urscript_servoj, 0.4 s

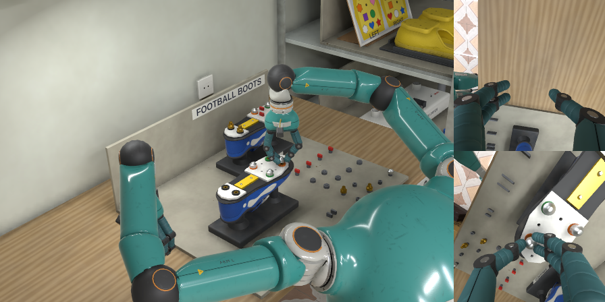R joints 136 43 -69 85 -72 105 -158, 496 -7 177, 0 -1 -100, 58 81 -1, 9, tips 0 -13 145, 12 12 146, -12 13 147. L joints 141 122 -83 114 -68 112 49, 349 458 177, 0 -1 -100, 91 41 0, 62, tips 0 40 145, 12 -39 146, -12 -39 147. Torso joints 333. Base. Camera -741 850 1076, 76 -42 -50, -51 -86 -5
servoj([2.3665, 0.7462, -1.1957, 1.4817, -1.2612, 1.8295, -2.7659]) # right
rq_move(237) # right
set_thumb([0.000, -0.013, 0.145]) # right
set_index([0.012, 0.012, 0.146]) # right
set_middle([-0.012, 0.013, 0.147]) # right
servoj([2.4681, 2.1377, -1.4467, 1.9838, -1.1822, 1.9560, 0.8557]) # left
rq_move(129) # left
set_thumb([0.000, 0.040, 0.145]) # left
set_index([0.012, -0.039, 0.146]) # left
set_middle([-0.012, -0.039, 0.147]) # left
set_torso([0.333])
set_base([0.000, 0.000, 0.0000])

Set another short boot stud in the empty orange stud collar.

servoj([2.3593, 0.7460, -1.1973, 1.4918, -1.2645, 1.8221, -2.7592]) # right
rq_move(255) # right
set_thumb([0.000, -0.005, 0.142]) # right
set_index([0.012, 0.007, 0.144]) # right
set_middle([-0.012, 0.005, 0.144]) # right
rq_move(128) # left
set_thumb([0.000, 0.041, 0.145]) # left
set_base([0.000, 0.000, 0.0002])
